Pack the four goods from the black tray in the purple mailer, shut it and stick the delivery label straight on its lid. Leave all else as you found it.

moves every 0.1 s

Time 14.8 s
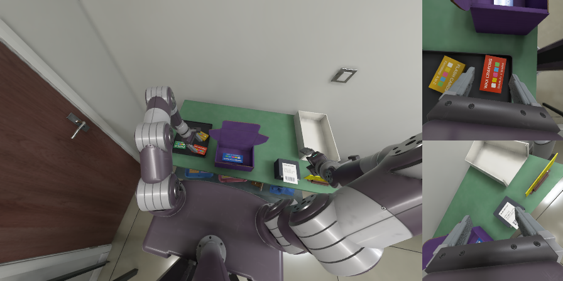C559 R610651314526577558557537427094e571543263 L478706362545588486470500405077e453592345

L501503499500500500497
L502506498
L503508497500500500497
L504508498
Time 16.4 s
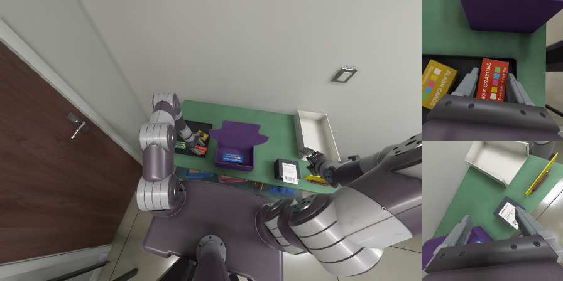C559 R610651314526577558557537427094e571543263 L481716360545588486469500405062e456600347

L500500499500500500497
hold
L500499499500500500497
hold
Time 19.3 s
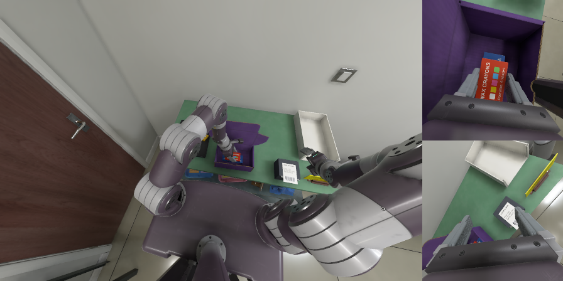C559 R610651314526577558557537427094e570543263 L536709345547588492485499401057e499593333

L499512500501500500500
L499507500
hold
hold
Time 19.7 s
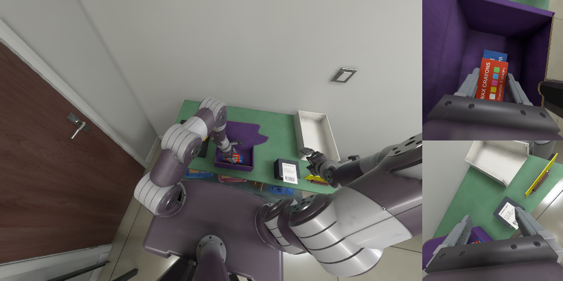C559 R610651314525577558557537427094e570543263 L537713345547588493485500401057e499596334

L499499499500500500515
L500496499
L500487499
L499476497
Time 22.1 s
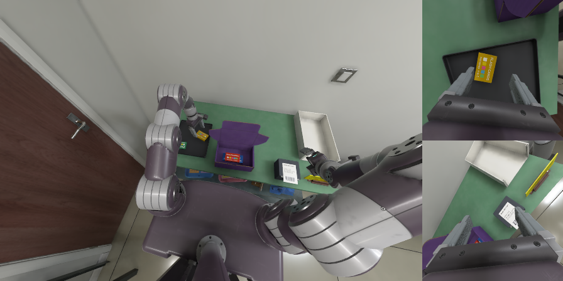C559 R610651314526577558557537427094e571543262 L479698387521597486448499414079e464593348

L506522516
L503520505
L501512500
L500504499
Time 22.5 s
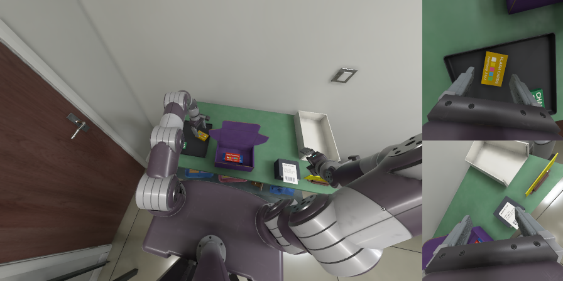C559 R610651314526577558557537427094e571543262 L481706391520597487447499415079e465602350

hold
hold
L501506497501500500497
L503512494
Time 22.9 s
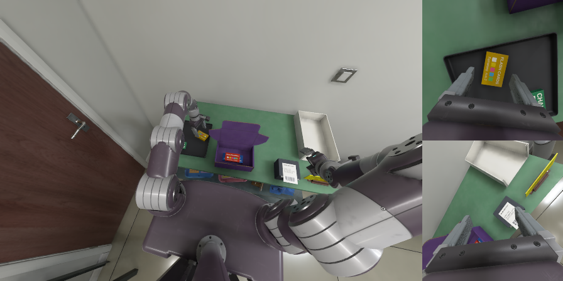C559 R610651314526577558557537427094e571543263 L481707391520597488447500415076e465602350

L504516493500500500497
L504516494
L503515495
L502512496500500500497
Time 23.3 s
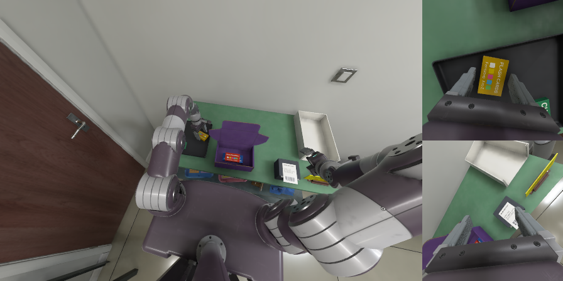C559 R610651314525577558557537427094e571543262 L482713389520597487447500415073e467607350

L501507498
L500503499500500500497
hold
L500500500500500500497
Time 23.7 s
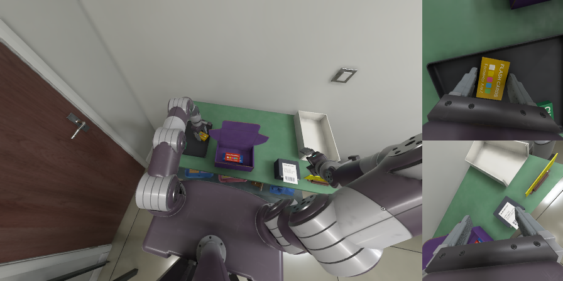C559 R610651314526577558557537427094e571543263 L483716388520597487447500415067e467609350

hold
L500500499501500500497
hold
L499500499500500500497
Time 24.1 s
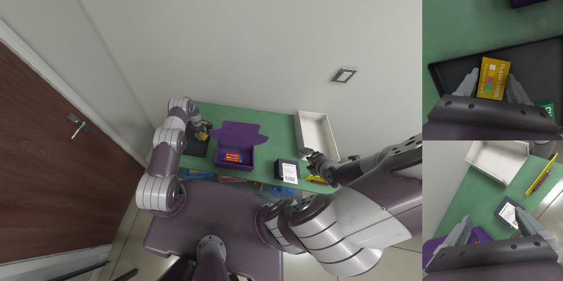C559 R610651314526577558557537427094e571543263 L483717389520597488447500415060e467609350

hold
L499499499499500500497
hold
L500500499500500500497
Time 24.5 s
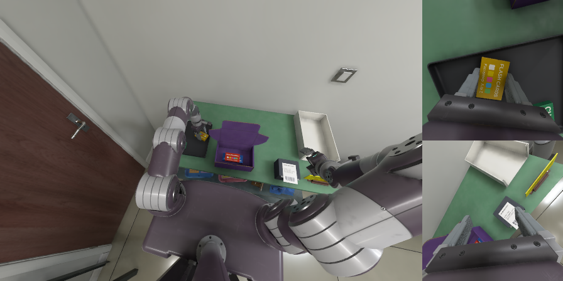C559 R610651314525577558557537427094e571543263 L483716389520597487447500415055e467609350

hold
hold
L500488499
L499475497
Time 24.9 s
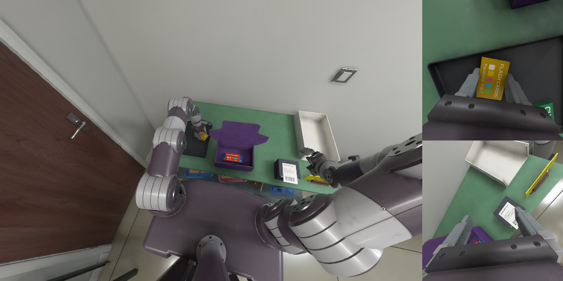C559 R610651314526577558557537427094e571543262 L483715388520597487447500415055e467608350

L493464492500499500500
L487460483500497500500
L483460473500495499500
L483463465500493500500
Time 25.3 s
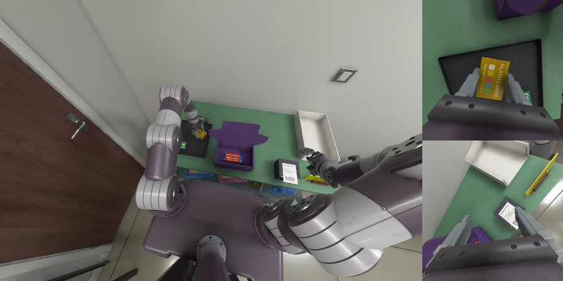C559 R610651314525577558557537427094e571543262 L478700382521597489450501413055e464589347

L493468458499492500500
L505471454499493500500
L517477453499493500500
L525482455499493500500
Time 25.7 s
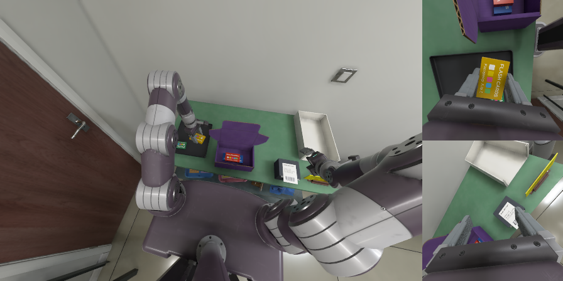C559 R610651314526577558557537427094e571543263 L480689364522597492460501408055e465572338

L534488460499493500500
L542492466499493500500
L548497474499493500500
L550501480499493499500
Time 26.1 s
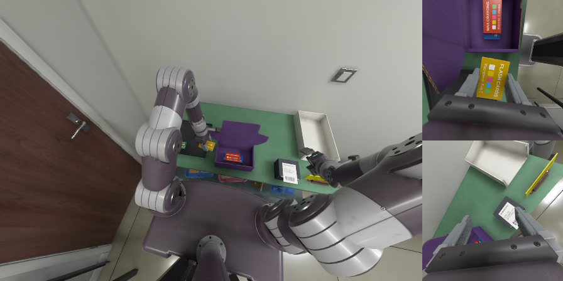C559 R610651315526577558557537427094e571543263 L494685352522597493468501405055e477565331

L552504486500493499500
L554506490500493499500
L555507491500493499500
L553508492500494499500
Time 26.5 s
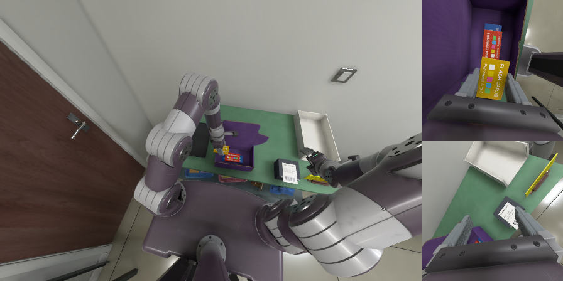C559 R610651314526577558557537427094e570543263 L518688346522597495479500402055e492569327

L548514494500495499500
L539523497500495499500
L524532500
L510535503
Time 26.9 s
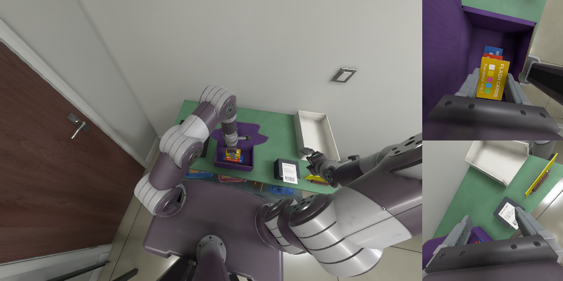C559 R610651314525577558557537427094e570543263 L534698344523597496485500401055e504579326

L502531503
L500525502
L500518501
L500512501
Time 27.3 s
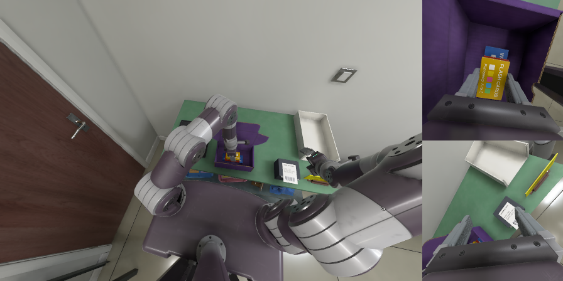C559 R610651314525577558557537427094e570543263 L535709345523597496485500401055e506589328

L499507500
hold
hold
hold
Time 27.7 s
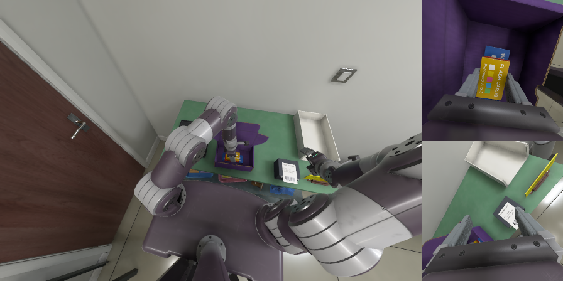C559 R610651315525577558557537427094e570543263 L535711346523597497485500401055e506591329

L499499499500500500515
L500496499
L500486499
L498475497500500500507
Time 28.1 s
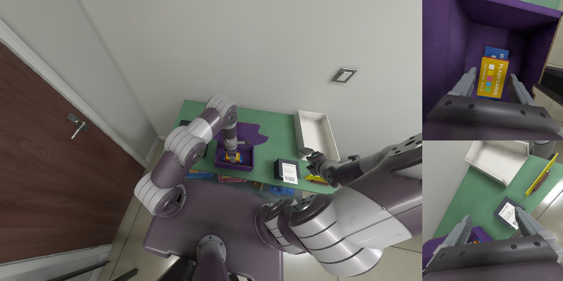C559 R610651314525577558557537427094e570543263 L535709345523597496485500401070e506589328

L494464495
L487460493500500499500
Re499500500 L471469497e478468499
L455481502500499498500e469479506
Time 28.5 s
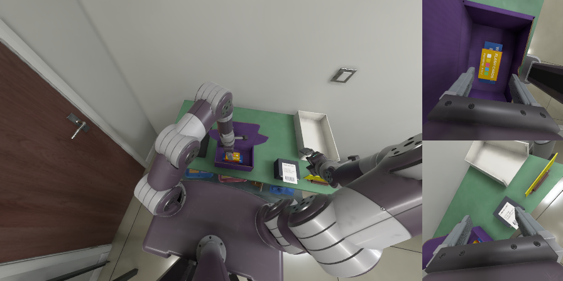C559 R610651314525577558557537427094e570543263 L527694344525597497486501401077e500575326

Re500500501 L447491506499499498500
L445496507499500498500
L446498508499500498500
L445499509
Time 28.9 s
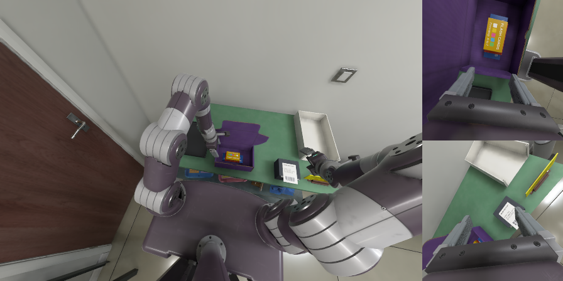C559 R610651314525577558557537427094e571543263 L505692348528596497486500401077e484571330

L447500510499500499500
L447501512499499498500
L447503514500499498500
L448505516500499498500
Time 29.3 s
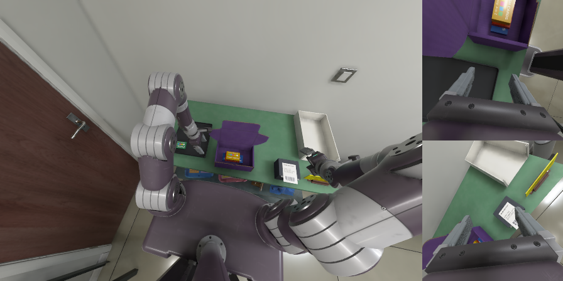C559 R610651314525577558557537427094e571543263 L484692354532595497487501401077e466572335

L448506517
L449506518500500498500
L449506518500500498500
L449505519499499498500
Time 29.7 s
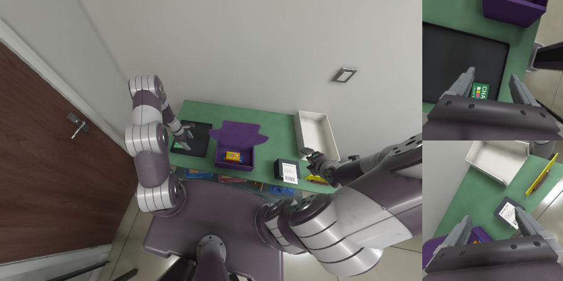C559 R610651314525577558557537427094e571543263 L463695361535594496487500401077e449576338

L450503520499499498500
L451504520
L461513517500500499500
L473522514
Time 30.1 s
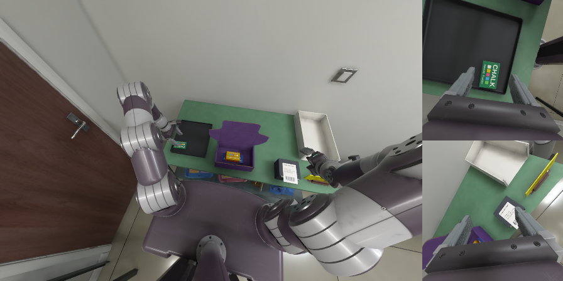C559 R610650314525577558557537427094e571543263 L445699370538593495488500401077e436584340

L487525508
L497521502
L501512499
hold
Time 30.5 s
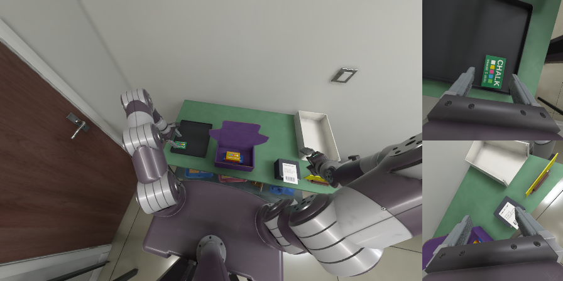C559 R610650314526577558557537427094e571543262 L443706371537593495488500401077e433593342

hold
hold
L502506498500500499497
L505512497
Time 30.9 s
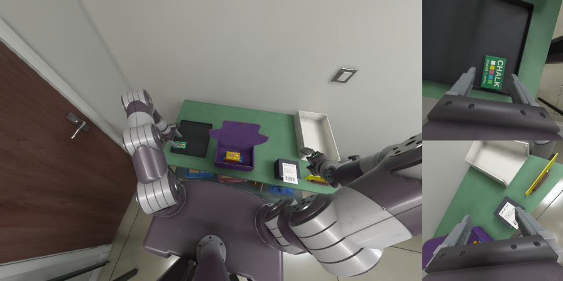C559 R610650314526577558557537427094e571543263 L444708371538592495488500401074e433594342

L506516497500500500497
L506516497
L505514497
L504511496501500500497
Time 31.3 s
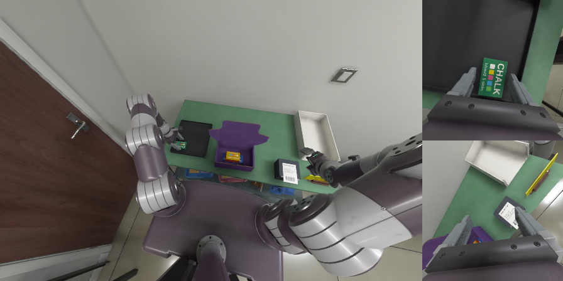C559 R610650314526577558557537427094e571543263 L446714370538592495488500401068e434599343

L503507498
L501503499500500500497
hold
L500499499500500500497
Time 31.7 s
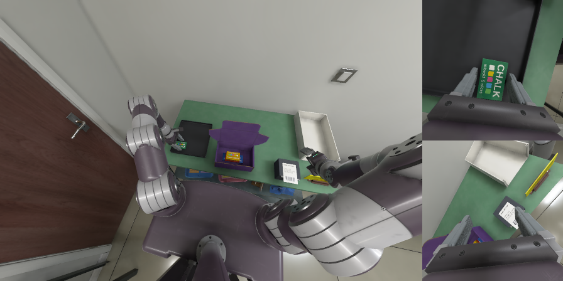C559 R610650314526577558557537427094e571543263 L446716370538592495488500401062e434601344

hold
L500499499500500500497
hold
L500499500501500500497
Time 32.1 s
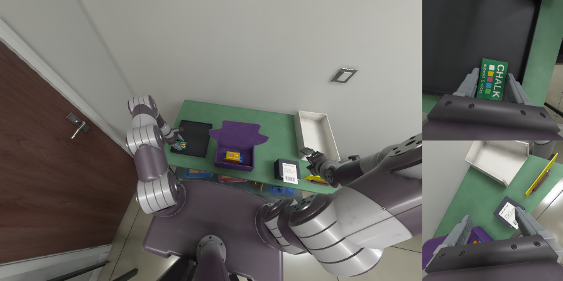C559 R610650314526577558557537427094e571543263 L446716370538592495488500401056e434601344

hold
L500499499500500500497
hold
R500499499500500500460 L500498499500500500497
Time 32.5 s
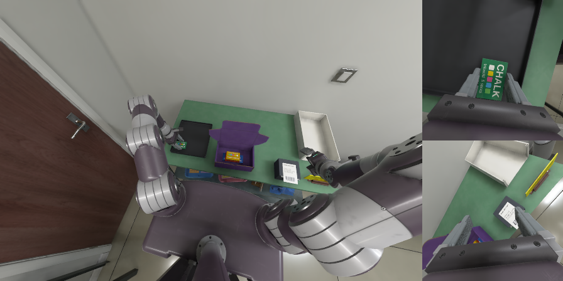C559 R610650314526577558557537427094e571543263 L446716370538592495488500401054e434601344

R499499504500497499460 L500488499
R497499510500492498460 L502476499
R495499516500488497460 L516472494
R493498520500484496460 L532474487
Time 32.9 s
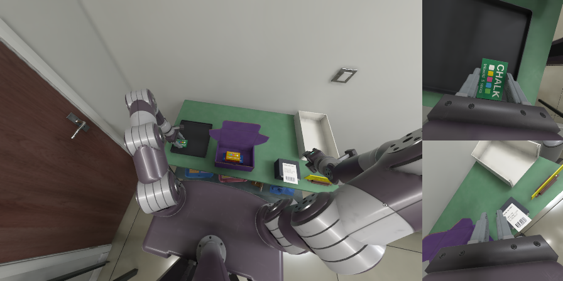C559 R609650320521577561568534435012e572543264 L451707368538593496488500401053e436594343

R492500523500482496479 L543478481
R491502524500482496500 L548480479
R490505524500482496500 L550481478499501500500
R490506524500482496500 L549480477
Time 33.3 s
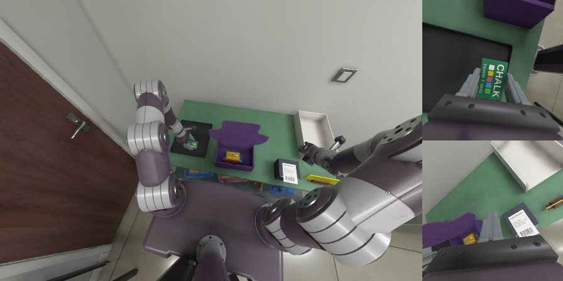C559 R604652330509576564584529454000e575545270 L470699360537593495488500401053e449582341

R489507524500481495500 L550480477
R489508524500481495500 L551480478
R489509523500482496500 L551483479
R488510523500482496500 L552485480500501499500
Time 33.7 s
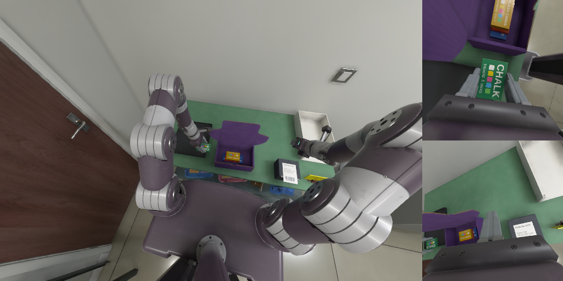C559 R600656341496576564595523478000e579549278 L492692351537593495487500401053e465573335

R488510523500482495500 L554488483
R488510523500482495500 L555491486
R488511523500481496500 L556495488
R488511523500481496500 L556499490500501499500
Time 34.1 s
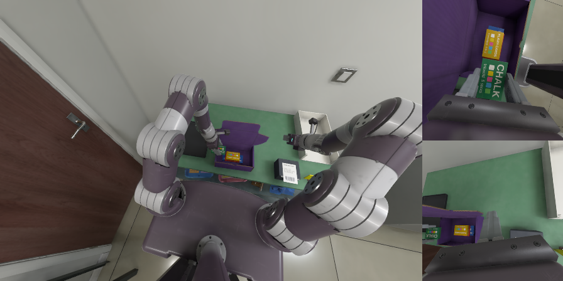C559 R594661350484577561599517504000e582554286 L514689346537593495487500401053e482571329

R488511522500482495500 L555505492
R488511522500482495500 L551510494
R487511521500482496500 L536521497
R487511520500482496500e502509511 L520532501e520531509
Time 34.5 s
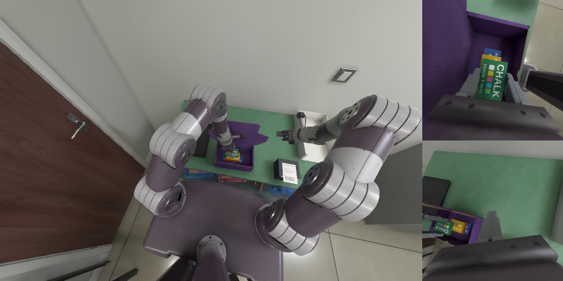C559 R589667360474579555595510530000e583560295 L532696344537593494486500401053e496577327

R486512519500482495500 L507533503
R485513518500482495500 L501527503
R485513516500482496500 L499519502
R485513513500482496500 L499514500
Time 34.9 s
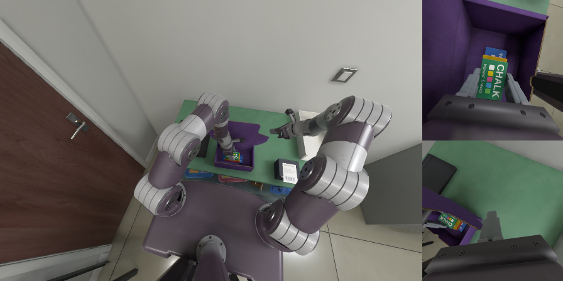C559 R584672366466581548585505552000e583567303 L534706345537593494486500401053e499587330

R484513510500483496500 L499508499
R484514507500484496500
R487512505500487496500
R491508503500491497500
